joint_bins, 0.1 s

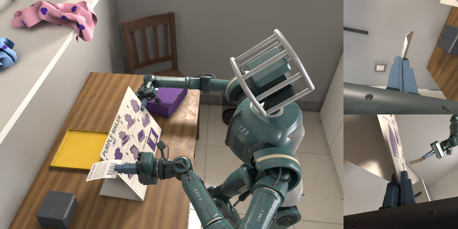R joints 38 51 -27 65 144 -85 120, 519 -295 984, 16 99 -2, -87 15 47, 3. L joints 102 63 -90 129 22 -60 -10, 547 206 1171, 98 -13 -13, -13 2 -99, 0. Torso joints 364. Base. Camera 365 863 2009, 1 -73 -68, -100 1 -2

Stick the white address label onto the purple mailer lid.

128 128 128 128 128 128 128 0 128 128 129 129 129 127 128 1 128 128 128 128
